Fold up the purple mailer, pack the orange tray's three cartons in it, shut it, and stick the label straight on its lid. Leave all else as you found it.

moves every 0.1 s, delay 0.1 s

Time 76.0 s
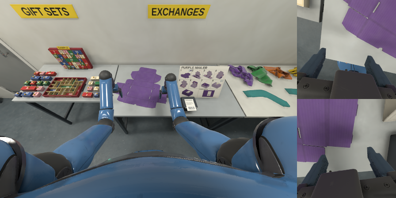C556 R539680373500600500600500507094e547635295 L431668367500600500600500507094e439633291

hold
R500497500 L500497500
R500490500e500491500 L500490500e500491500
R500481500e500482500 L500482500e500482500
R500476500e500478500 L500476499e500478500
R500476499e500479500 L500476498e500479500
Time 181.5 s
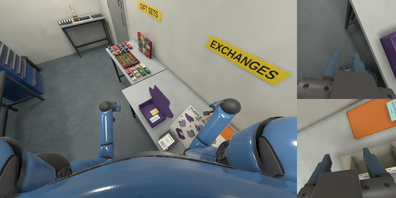C556 R619651321534590529539515409075e560648256 L434685348501591542600500498030e444649246

R547513475493501498500
R545516474492501500500
R543519472491501502500
R541521472491500504500
R539524472491498506500
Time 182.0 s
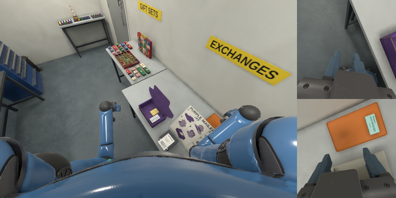C556 R644660307532594515538502408075e569647259 L434685348501591542600500498030e444649246

R537526472491498508500
R535528472491497511500
R534530473491496514500
R532533475491496516500
R528535477492496517500
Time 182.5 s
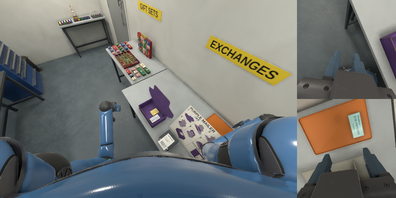C556 R663677292508600500545496411075e587641262 L434685348501591542600500498030e444649246

R524535481493497517500
R520534484494497515500
R515535487495497511500
R511536490497498508500
R508538493498498505500
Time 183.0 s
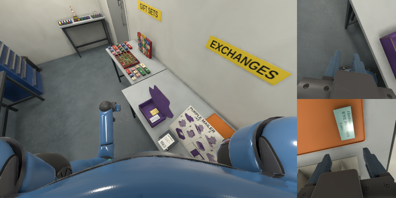C556 R672697283482598490550500413075e607628265 L434685348501591542600500498030e444649246

R503540497500499501500
R499539500502500497500
R499523501
R499507500
hold
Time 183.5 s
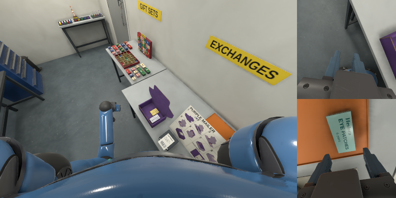C556 R673712283483598490551500414075e612624266 L434685348501591541600500498030e444649246

hold
R499513501501500498500
R499525501502499496497
R500526501502499496500
R501521501502500496500
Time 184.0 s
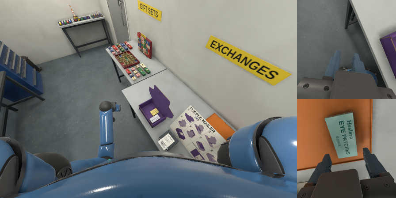C556 R673720283487599492552500414075e614622267 L434685348501591542600500498030e444649246

R500516500502500496500
R499512500502500497500
R500506500502500498497
hold
R500500499500500500497
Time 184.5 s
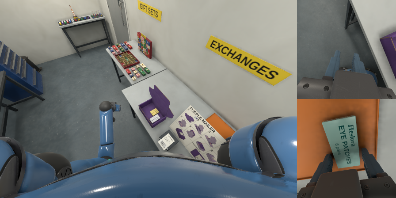C556 R673725283492600496552500414069e614622266 L434685348501591542600500498030e444649246

hold
R500500500500500500497
hold
R500500500500500500497
hold
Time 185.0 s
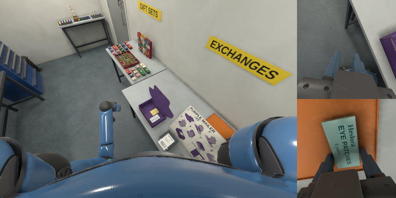C556 R673726283492600495552500414060e615622266 L434685348501591542600500498030e444649246

R500499500500500500497
hold
R500500500500500500497
hold
R500500500500500500497
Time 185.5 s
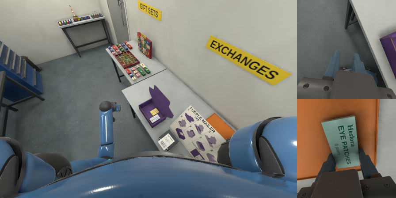C556 R673725283492600495552500414055e615621266 L434685348501591542600500498030e444649246

hold
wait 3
R500477500497500504500
R500454500495500508500
R500445500495500508500
R499446500497500505500
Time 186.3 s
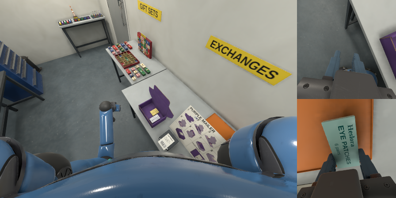C556 R673713283485598491552500414054e611625266 L434685348501591541600500498030e444649246

R496451503499501500500
R492457506501501496500
R489461509503502492500
R485462512504503489500
R481463514505504486500
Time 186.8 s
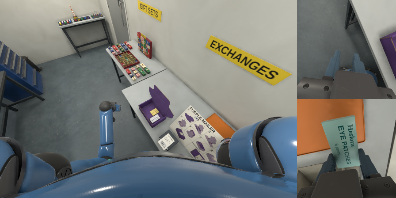C556 R670688286492599493549498413054e597635264 L434685348501591541600500498030e444649246

R477462518507504484500
R473461521508504483500
R470463523509504484500
R467466525509504485500
R465469527509503488500
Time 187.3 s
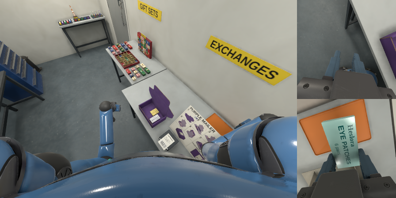C556 R656668297522597506541496409054e577645260 L434685348501591541600500498030e444649246

R463472528509502491500
R461476528510502494500
R459479528510501496500
R456481528509501499500
R454484528508501501500
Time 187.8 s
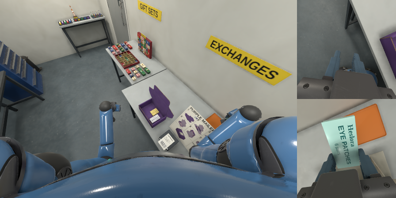C556 R635654312536591521538507408054e564648257 L434685348501591541600500498030e444649246

R453487527508500503500
R451491525508500504500
R450493522508501505500
R448496518507502507500
R446498514507503508500
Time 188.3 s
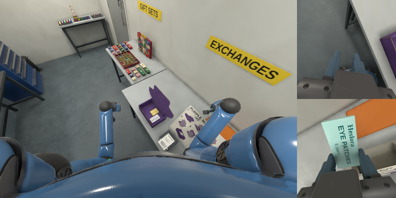C556 R608649326531589533535522409054e557649255 L434685348501591541600500498030e444649246

R445501510506504508500
R445503507505505508500
R444505503504506508500
R445508499502507508500
R445510497501507509500
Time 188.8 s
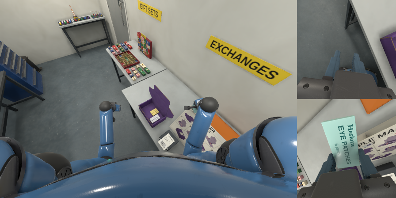C556 R578650330522589539522535409054e552649246 L434685348501591541600500498030e444649246

R446511496501506509500
R446513495500506508500
R446515495498505508500
R447517495497504508500
R447519497497502508500
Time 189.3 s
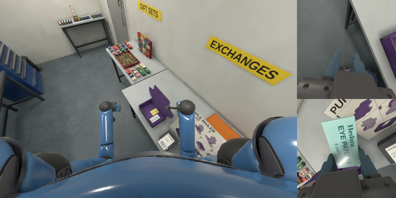C556 R549657328514592536506536407054e554649242 L434685348501591542600500498030e444649246

R447520500496500508500
R448522503495497508500
R449523506495495508500
R450524509494494507500
R453526513493492506500
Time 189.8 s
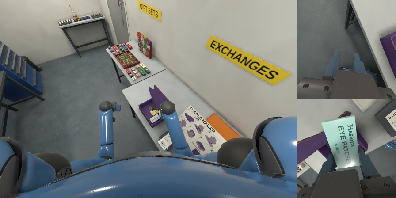C556 R521669329500596529505529404054e551649249 L434685348501591542600500498030e444649246

R456528518493489504500
R461529523493487503500
R468530529493485502500
R475531534493484500500
R482530538493484498500
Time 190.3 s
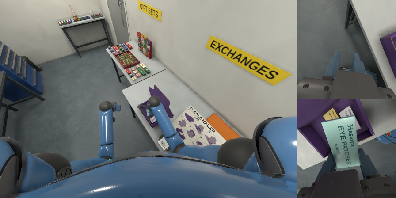C556 R501685341491599514525516405054e542646267 L434685348501591542600500498030e444649246

R487529540494483497500
R491529541494483497500
R494526538495484496500
R497515524497490497500
R499505509
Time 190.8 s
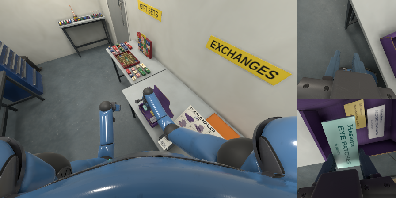C556 R495700362495600500553503415054e532635290 L434685347501591541600500498030e444649246

hold
hold
hold
hold
R499521502499500502500
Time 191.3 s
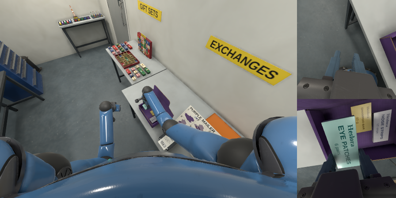C556 R495701363495600500554502416054e532635291 L434685348501591542600500498030e444649246

R498542503498500504500
R499547502498500503500
R500542501499500502500
R500532500
R500521500
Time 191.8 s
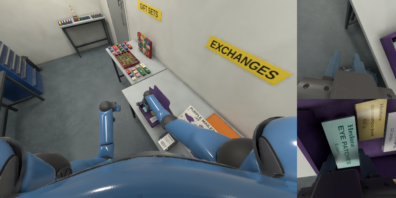C556 R494722363491600497554502416054e529628300 L434685348501591541600500498030e444649246

R500510500
R500503500500500500510
hold
hold
hold
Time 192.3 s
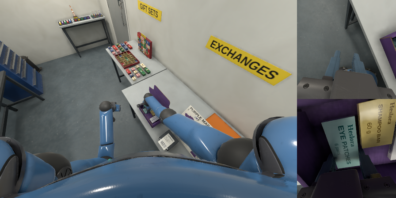C556 R494726364491600497554502416054e527625303 L434685348501591542600500498030e444649246

hold
hold
hold
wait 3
R500499499
hold
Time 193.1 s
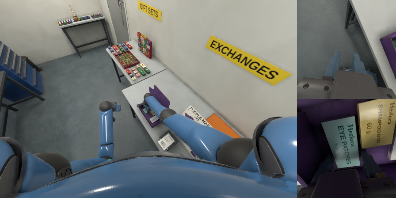C556 R494725363491600497554502416064e528626303 L434685348501591541600500498030e444649246

hold
R501486500501500499500 L501498503500507501500
R501473500502500499500 L502496506499515501500
R500467498502499498500 L503495507499518501500
R501462497505496497500 L503495508499520502500
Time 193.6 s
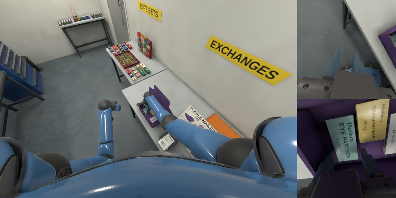C556 R494716363493600499554503416064e531632295 L435683350507591540598501480030e443649250

R502457495509493495490 L504495508499522502500
R504463490510486497500 L504494509500523501500
R506474487510477501485 L504494509501525501500
R506482485510471502500 L504494509501526501500
R507485485509469502495 L504493510502526500500
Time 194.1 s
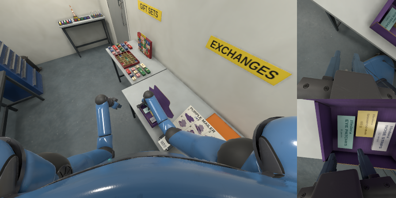C556 R497699358492598516578516440049e538643277 L437681355522592534579504438030e441647260

R507487485508469501500 L504494510502526499500
R507487485509469499495 L504494509503526499500
R506487484509469498500 L504494508503525499500
R507487484509470498496 L504494508504525498500
R507487484509470498500 L504493508504526497500
